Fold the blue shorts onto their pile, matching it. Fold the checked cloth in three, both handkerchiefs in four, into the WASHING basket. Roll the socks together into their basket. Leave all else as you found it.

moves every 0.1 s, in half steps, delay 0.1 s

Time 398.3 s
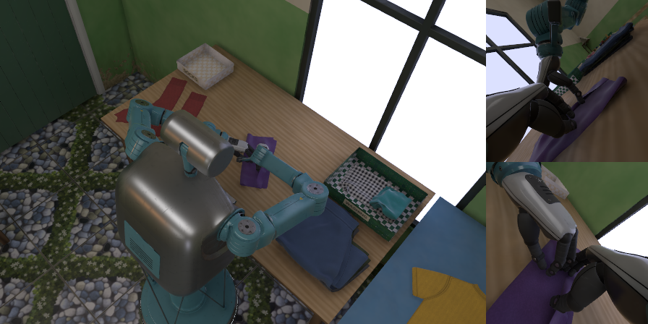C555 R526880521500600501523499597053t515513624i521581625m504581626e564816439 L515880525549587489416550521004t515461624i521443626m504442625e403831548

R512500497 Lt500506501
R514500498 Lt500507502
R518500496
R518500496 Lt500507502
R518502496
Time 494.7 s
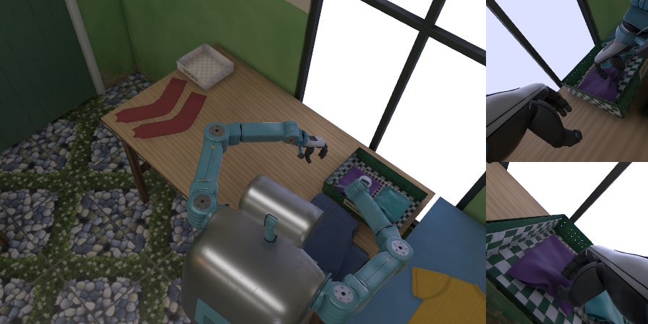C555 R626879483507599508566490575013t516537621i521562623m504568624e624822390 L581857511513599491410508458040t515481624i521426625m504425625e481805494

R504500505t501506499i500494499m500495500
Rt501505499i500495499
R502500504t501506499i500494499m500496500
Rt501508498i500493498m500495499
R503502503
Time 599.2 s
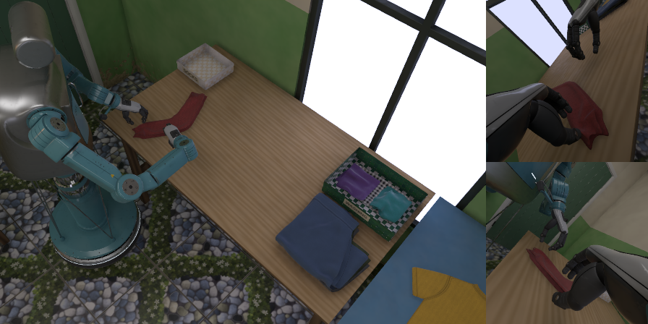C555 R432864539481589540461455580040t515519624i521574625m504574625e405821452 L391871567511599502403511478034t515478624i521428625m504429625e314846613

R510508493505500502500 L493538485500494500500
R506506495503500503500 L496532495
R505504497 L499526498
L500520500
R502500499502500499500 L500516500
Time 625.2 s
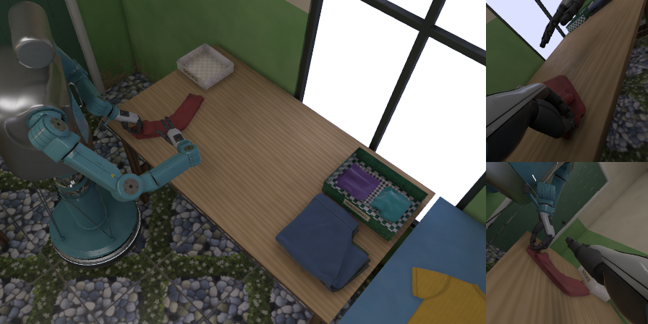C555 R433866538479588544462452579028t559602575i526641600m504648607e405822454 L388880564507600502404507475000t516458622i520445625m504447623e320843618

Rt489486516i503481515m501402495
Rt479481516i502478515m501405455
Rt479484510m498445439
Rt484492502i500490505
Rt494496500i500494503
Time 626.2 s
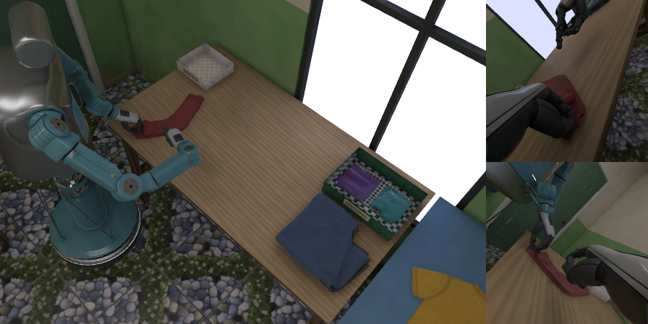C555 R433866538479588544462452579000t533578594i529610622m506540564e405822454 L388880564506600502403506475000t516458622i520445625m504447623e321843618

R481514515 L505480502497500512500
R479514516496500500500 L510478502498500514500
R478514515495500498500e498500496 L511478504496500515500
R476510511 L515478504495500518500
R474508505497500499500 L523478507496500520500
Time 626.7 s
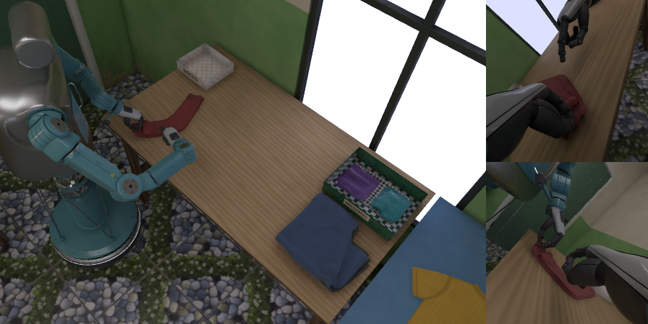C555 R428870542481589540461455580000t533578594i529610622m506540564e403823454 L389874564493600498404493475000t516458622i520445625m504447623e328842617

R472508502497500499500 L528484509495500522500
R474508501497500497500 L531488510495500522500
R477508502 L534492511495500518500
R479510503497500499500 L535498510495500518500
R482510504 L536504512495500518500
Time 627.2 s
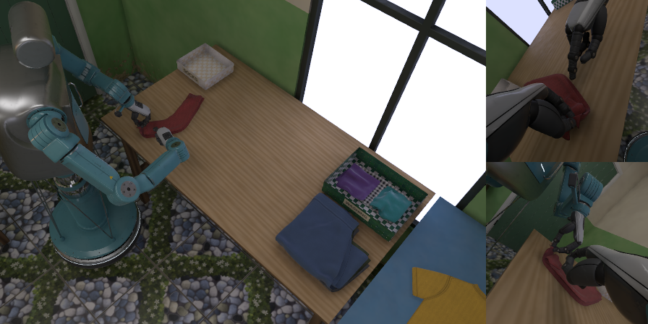C555 R421872543482591538460458582000t533578594i529610622m506540564e401824451 L397871567475597494406474476000t516458622i520445625m504447623e338839614

R485510505497500499500 L535504510496500515500
R488510503 L531506510498500510500
R491508504 L526510508498500505500
R494508505 L523514507499500503500
R495508504 L518514505
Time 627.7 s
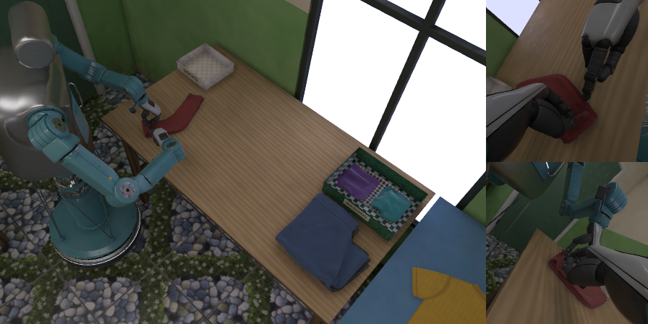C555 R418874544483591537460459582000t533578594i529610622m506540564e400825451 L405872569465593491410464477000t516458622i520445625m504447623e344837612

L512512503
R498504501 L510510502500500500500
L505506502
hold
hold
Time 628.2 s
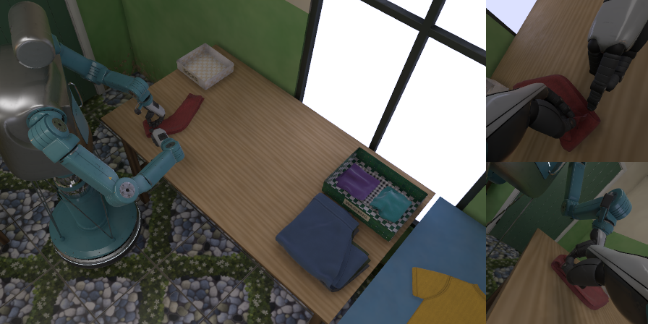C555 R417876545482591537460459582000t533578594i529610622m506540564e400826451 L407875570464593491410463477000t516458622i520445625m504447623e345837611

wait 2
R498500505
R493502510
R491506515
R490510518
R491512515
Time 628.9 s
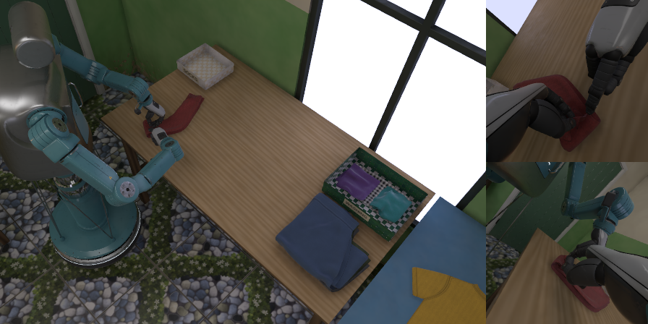C555 R416876547483591537460459582000t533578594i529610622m506540564e400827453 L407875570464593491410463477000t516458622i520445625m504447623e345837612

R494514511
R497516508
R496518506
R498520505
R499520503
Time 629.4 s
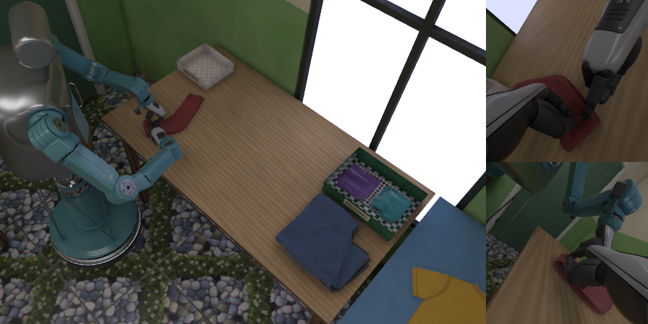C555 R415880549482591537460459582000t533578594i529610622m506540564e399828456 L407875570464593491410463477000t516458622i520445625m504447623e345837612

R499516503
R498512501
hold
hold
hold
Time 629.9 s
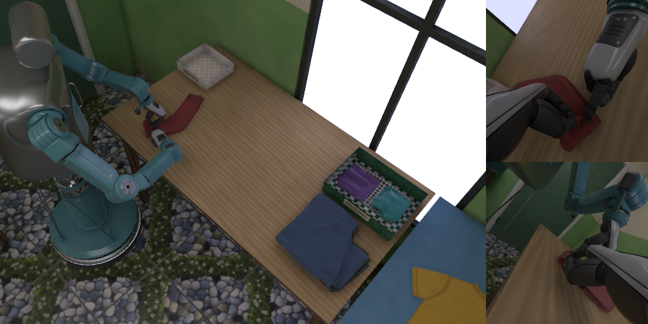C555 R414884550482591537460459582000t533578594i529610622m506540564e398830457 L407875570464593491410463477000t516458622i520445625m504447623e345837612

R501502502 Lt501489496i500510496m501502500
R501504502 L502500499t501491497i500509497m501501500
L503500501499500498500t500494499i500506498m500500501
R500502500 L503500501501500497500t499502500i500500499m500496501
R500502500 L503500501501500497500t499508501i500496500m500493501
R501502502 L504500500501500497500t499508502m500495501
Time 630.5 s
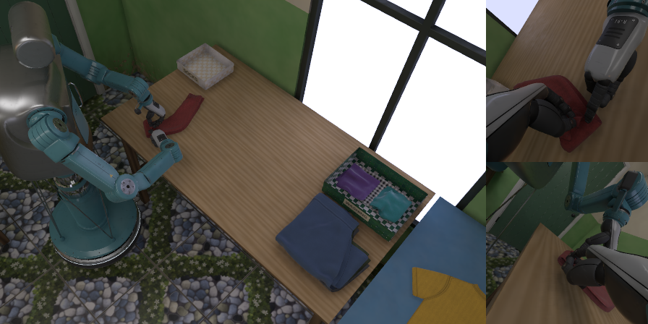C555 R414884550482591537460459582000t533578594i529610622m506540564e398830458 L408875570465593491410464476000t516459623i521444625m504445624e345837612

R501502502 L505500502t500510502i500494501m500494501
L505500502501500497500t500506501
L505500502500500496500t500505500i500496500m500496500
L507500501501500493500t500501500i500498500m500499500
L510498502503500492500t500503500i500496500m500496500
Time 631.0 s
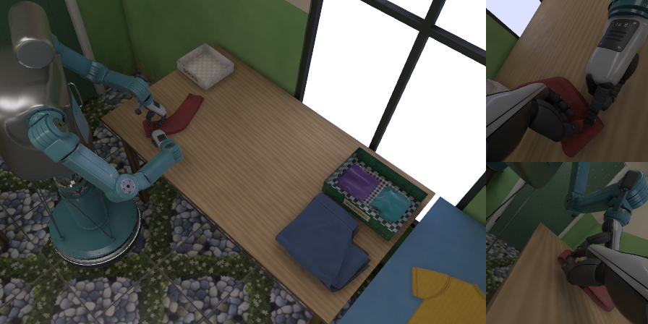C555 R414885550482591537460459582000t533578594i529610622m506540564e398830458 L409875570468594492409467476017t515469624i521438625m504437625e345837612

L510498502503500492500t500502500i500498500m500498500
L508496503502500490500t500504500i500496500m500495500
L507496501502500490500t500502500i500498500m500498500
L503496501503500488500t500504500i500496500m500496500e494500511
L498494501504500485500t500502500i500498500m500499500
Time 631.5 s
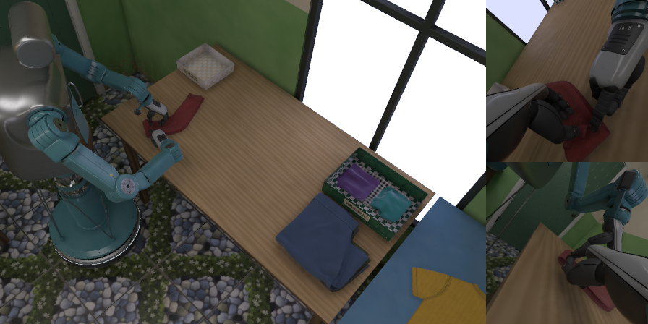C555 R414885550482591537460459582000t533578594i529610622m506540564e398830458 L412874571477597494406476476025t515473625i521433625m504433625e344837613

L496488500505500482500t500505500i500496500m500496500
L494484496504500480500t500502500i500498500m500498500
L492486497505500478500t500505500i500495500m500495500
L490490498505500478500t500502500i500498500m500498500
L488492497505500478500t500505500i500495500m500495500
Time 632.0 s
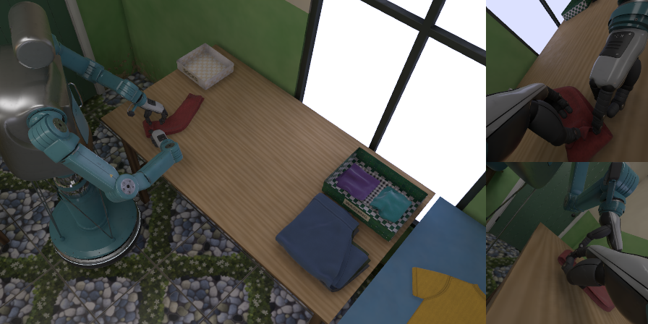C555 R415885550482591537460459582000t533578594i529610622m506540564e398830458 L411871571495600499403494475035t515478624i521428625m504428625e338838616

L483494497507500477500t500502500i500499500m500498500
L477494493507500477500t500505500i500496500m500496500
L472496493505500478500t500502500i500499500m500499500
L468498493505500478500t501505500i500495500m500496500
L468500493505500478500
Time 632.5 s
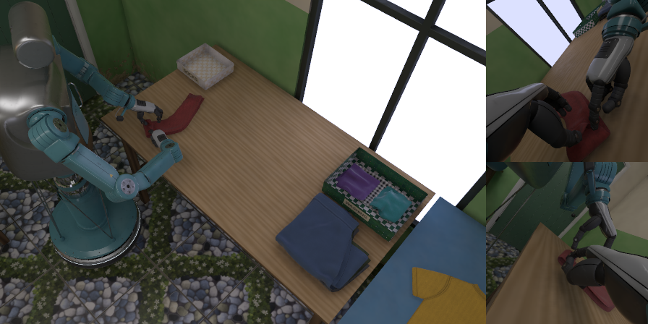C555 R414885550482591537460459582000t533578594i529610622m506540564e398830458 L406869569516599504404516475043t515482624i521424625m504424625e329841618

L480500494505500487500m500497500
hold
L499500498500500500500
hold
hold
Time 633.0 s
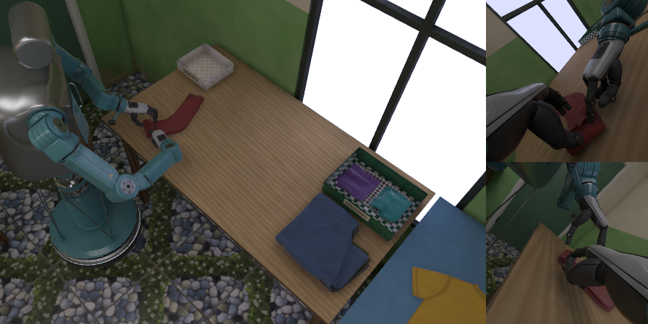C555 R414885550482591537460459582000t533578594i529610622m506540564e398830458 L403869568524597506406524476050t515485624i521421625m504421625e326842618

L497504499
L494508496t500501500
L490514492501500497500e496500500
L489516490
L493518494501500497500
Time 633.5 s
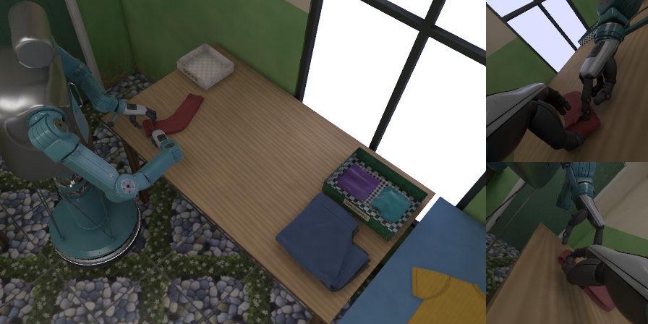C555 R415885550483591537460459582000t533578594i529610622m506540564e398830458 L401872567525597507406526476051t515486624i521421625m504421625e325842618

L494520496t500498500i500501500m500501500
L497520497501500497500t500499500
L497520499
L500518500501500497500t500495500i500503500m500502500
L501516502t500498500i500501500m500501500
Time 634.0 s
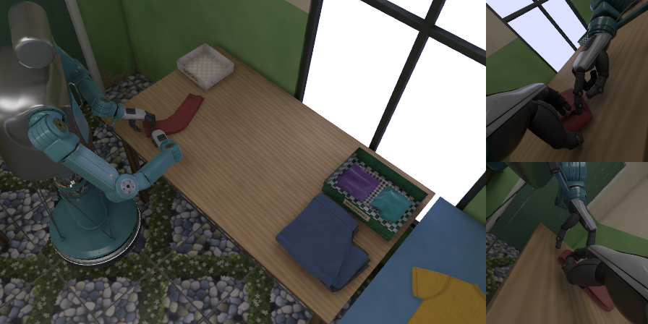C555 R414885550482591537460459582000t533578594i529610622m506540564e398830458 L400876566526596507407527476049t515485624i521421625m504422625e323843617

L501512502t500496500i500503500m500502500
L500508500499500498500t500501500i499500500m500501500
Li499500500m500500499
L500504500i500499500m500499500
Lt500502500
hold
Lt500503500
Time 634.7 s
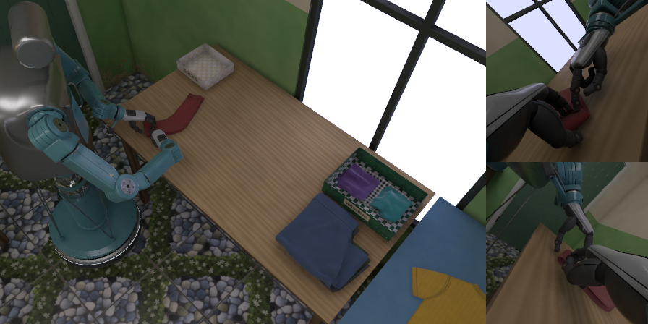C555 R414885550482591537460459582000t533578594i529610622m506540564e398830458 L401879567528596507407529476045t515482624i521423625m504422625e321843617

Lt500501500i500502500m500502500
L502504499501500497500t500496500i500503500
L503504501502500495500t500491499i500506499m500503499
L503504503502500495500t501484498i500510499m500505499
R500498500 L505504502502500495500t501485497i500510498m500506499
R499496498 L504500500502500495500t501485496i500511498m500507499
R501496497 L504500500502500495500t501490497i500508498m500506499
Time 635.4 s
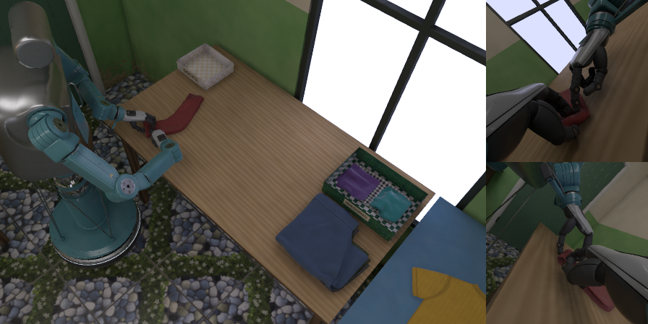C555 R414884550482591537460459582000t533578594i529610622m506540564e398830458 L402879567531595508408533476021t516467622i521433624m504429624e321843617

R501496497 L503500501502500495500t501494499m500505499
R501496497 L503500501502500495500t500496500i500504500m500504500
R503492497 L504500500m500503500
R504488494 L504500500499500498500t500495499i500505499m500504500
R505484491e509488487 L505498502m500504500
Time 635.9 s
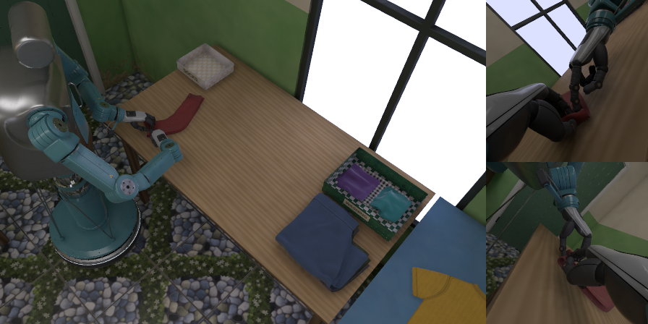C555 R415883549483591537460459582000t533578594i529610622m506540564e398829457 L403879567535593509410536477009t516461621i521439624m504435624e321843617

R506480489 L503498503t500495499i499505499
R509478487 L505498502t500494499i499506499m500503500
R511478486 L504498500t501492498i499508498m500504499
R513480485 L504498500499500503500t501490496i500509497m500505498
R516482486 L505496502t501489496i500510497
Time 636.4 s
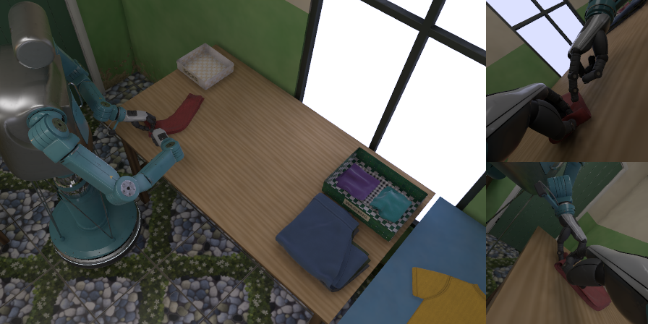C555 R417878546483591537460459582000t533578594i529610622m506540564e400827453 L404879567535593509410536477006t516460622i520440624m504438624e321843617

R522484490501500502500 L508496503499500503500t501488496m500505499
R528484489 L508496503500500504500i500510497
R533486491503500501500 L507496501500500504500t501488495i499511496
R533486491 L504494500499500503500t501487495i499512496m501505498
R534488493503500501500 L503496501499500503500
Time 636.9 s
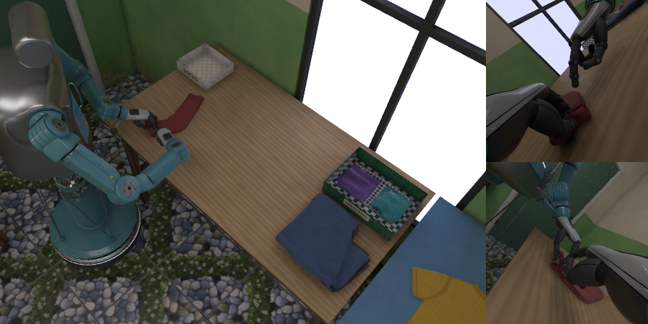C555 R423873543482591538461458582000t533578594i529610622m506540564e402824453 L405878568532594508409533476004t517459622i521440624m504440625e323843617

R538488496
R537490498 L500498500t501486495m500505498
R537492498501500502500 Li500512496
R537492498
R530492499 Lm500506498
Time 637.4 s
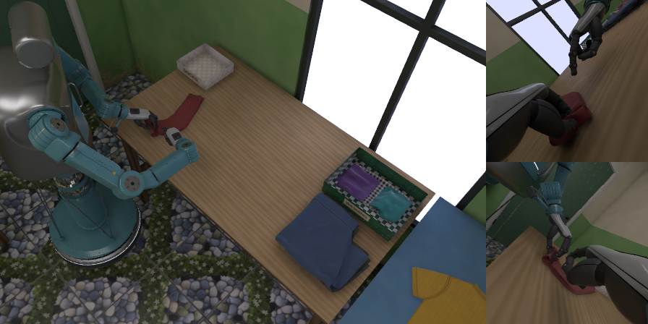C555 R433871542481590539461456581000t533578594i529610622m506540564e405822458 L406877568531595508408532476004t517459622i521441625m504441624e324843617

R520496500 Lt501485494i499513495
hold
hold
hold
L500496500499500503500
L501490502498500505500
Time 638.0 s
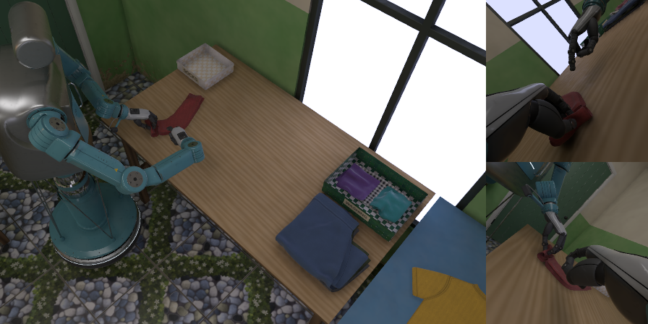C555 R437870542481590539461456581000t533578594i529610622m506540564e407821461 L405877568531595508408532476003t517459623i521441625m504441625e324843617

L503484501497500508500e517494503
L503482501498500510500
L504482500498500514500
L504480500497500517500
L510478502494500520500
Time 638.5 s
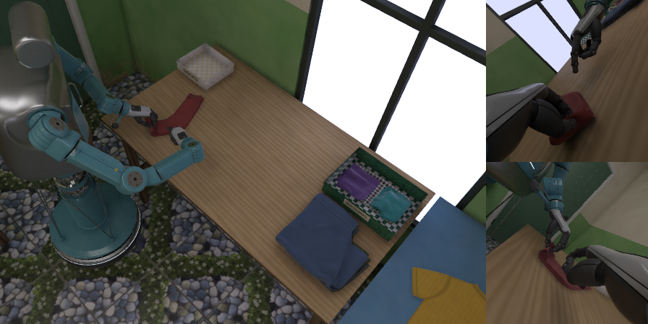C555 R437870542481590539461456581000t533578594i529610622m506540564e407821461 L406873568521598506406522475003t517459623i520441625m504441625e329841617

L515480504494500525500
L520482506495500527500
L524484504493500528500
L525488506492500526500m500506498
L525494506494498525500
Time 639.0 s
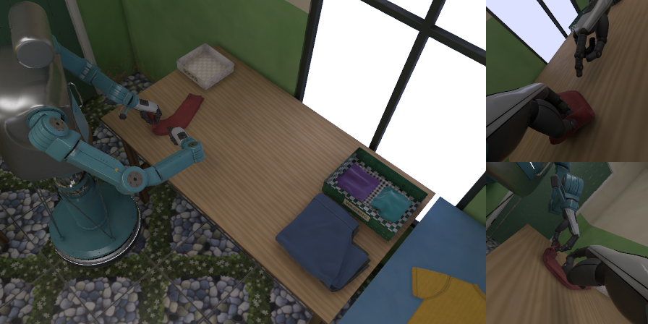C555 R437870542481590539461456581000t533578594i529610622m506540564e407821461 L410868569499600500403499475003t517460623i520442625m504442625e339839615

L525500506494498525500
L525502506493498523500
L523502507494498520500e537480494
L522504505496500520500t501483493e538474502
L520504506496500515500e533476505
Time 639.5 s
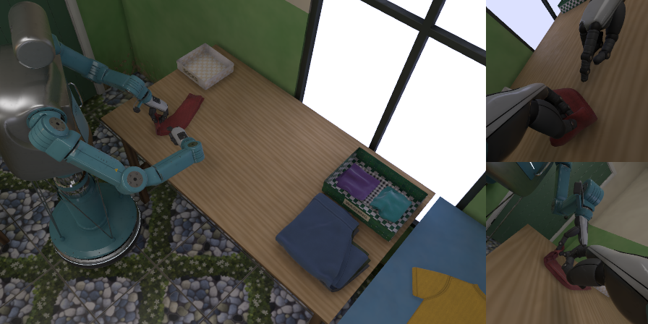C555 R437870542481590539461456581000t533578594i529610622m506540564e407821461 L415868570478597494406477474003t517460623i520442625m504442625e350834612

L515504504496498511500e524482504
hold
L503500501499500503500
L500500500
hold
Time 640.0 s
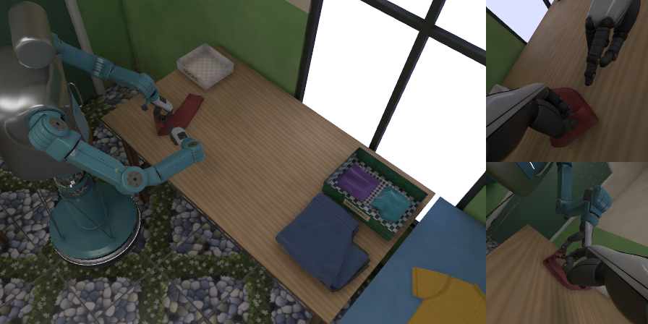C555 R437870542481590539461456581000t533578594i529610622m506540564e407821461 L418869571470595492408469474003t517460623i520442625m504442625e353831613

hold
L505504502499500503500
L511510504499498507500
L518514505497498512500
L518516505496498515500
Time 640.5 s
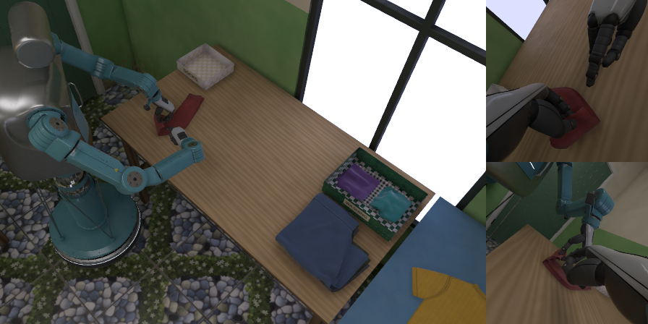C555 R437870542481590539461456581000t533578594i529610622m506540564e407821461 L419870571465593490410464474003t517460623i520442625m504442625e355830611

L515518504496498515500
L512518503495498513500
L508518503496498511500
L505516502498498510500
L503512501497498508500
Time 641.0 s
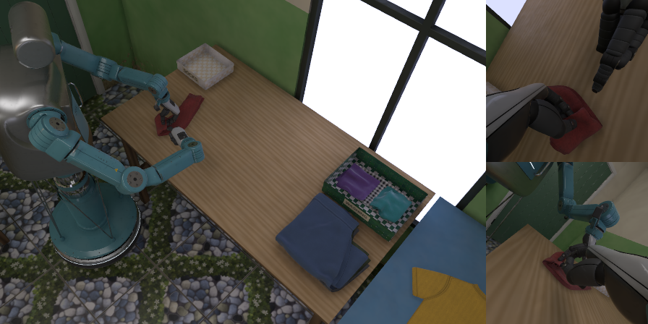C555 R437870542481590539461456581000t533578594i529610622m506540564e407821461 L422875572455588486416453474003t517460623i520442625m504442625e359828608

L502508499498498505500i500512496
hold
L501502502
Li499512495
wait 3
L502500499502500490500
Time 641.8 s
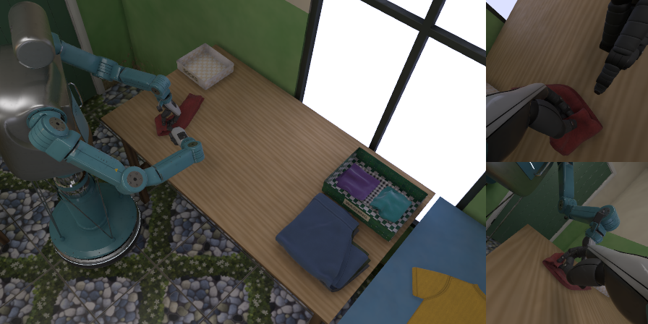C555 R437870542481590539461456581000t533578594i529610622m506540564e407821461 L422876572453587485417450474003t517460623i521443625m504442625e360828607

L502498499505500482500t501484494i500511496
L500498500508500479500t500489496i500509497m501504498
L501500502508500479500t499499499i500502499m500500499
L503500501505500478500t499505501i500498500m500498500
L502500499505500478500t498507501i500497501m500497501
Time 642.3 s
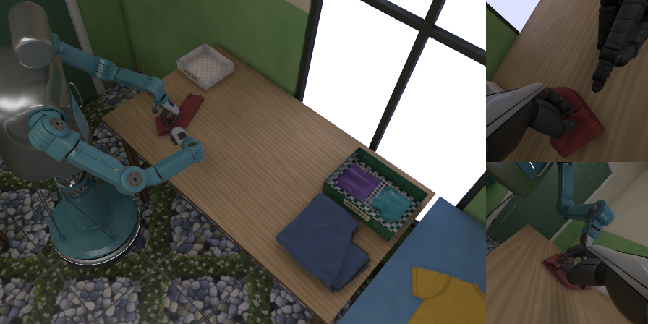C555 R437870542481590539461456581000t533578594i529610622m506540564e407821461 L423876573468594490410466471005t516462623i521442625m504442625e354831610

L503500501506500480500t499507501i500495501m500496501
L503500501507500481500t499506500
L503500501506500484500i500497500m500497500
L504500500504500485500t500501500
L504500500505500487500t500502500i500497500m500497500
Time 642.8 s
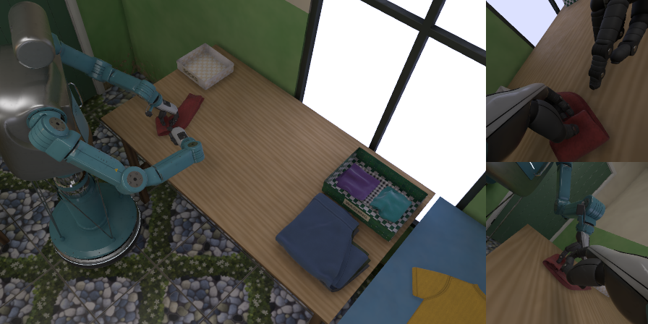C555 R437870542481590539461456581000t533578594i529610622m506540564e407821461 L424876573483598495406483470018t515470624i521437626m504437626e351833612

L505500502505500487500
L505500502505500487500t500503500i500496500m500496500
L503500503503500488500i500498500m500498500
L503498501503500488500t500503500i500497500m500497500
L503494501504500489500
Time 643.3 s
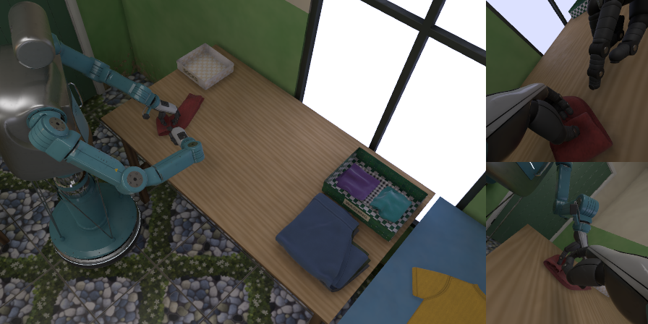C555 R437870542481590539461456581000t533578594i529610622m506540564e407821461 L426876574497600499405497470026t515473624i521433626m504433625e347835613

L503486501503500492500t500504500i500497500m500497500
L503480501503500492500t500502500
L503476501502500490500t500504500i500497500m500496500e502494510
L500478500503498492500t500502500m500498500
L496482500503496492500t501505500i500496500m500496500
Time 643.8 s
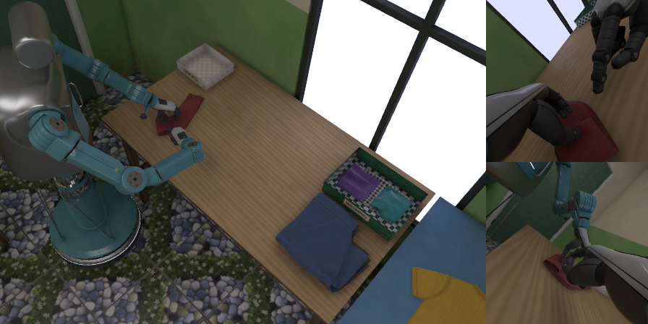C555 R437870542481590539461456581000t533578594i529610622m506540564e407821461 L427871574505600502405506469034t515477624i521429626m504429626e347834615

L492486497504494489500t501502500i500498500m500499500
L487490495506492489500t500505500i500495500m500495500
L481490493504490489500t500502500i500498500m500498500
L479490492504490489500t500506500i500495499m500494499
L479492492504492489500
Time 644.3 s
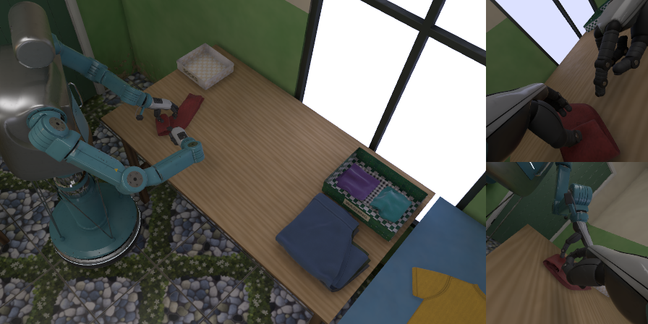C555 R437870542481590539461456581000t533578594i529610622m506540564e407821461 L425868573514599506408515464043t515482624i521424626m504424626e345836614

L487496495503494492500m500497500
L495500498501498497500i500498500
hold
L500500500
Lm500499500
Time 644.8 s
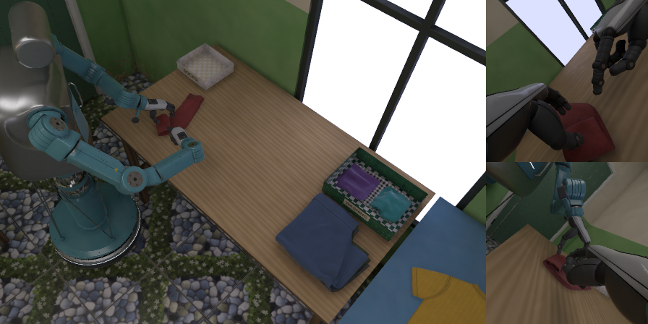C555 R437870542481590539461456581000t533578594i529610622m506540564e407821461 L422867572519598508410520461051t515486624i521420625m504421625e342838613

L493502499501502497500
L486504498504506494500t500501500i500499500
L479508497504510489500
L474510496503514488500t500502500i500498500m500499500
L474514496504516485500
